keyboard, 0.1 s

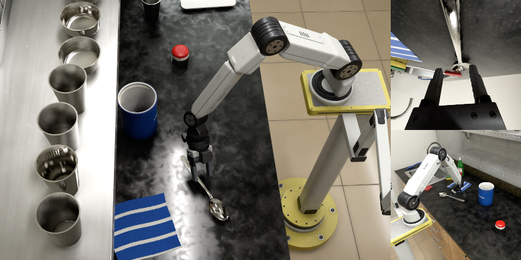R 71 1415 734, 13 79 -60, 85 23 48, 41. Camera 1476, 3 84 54, 100 -4 0

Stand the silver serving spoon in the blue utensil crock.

> d1 f9 s2
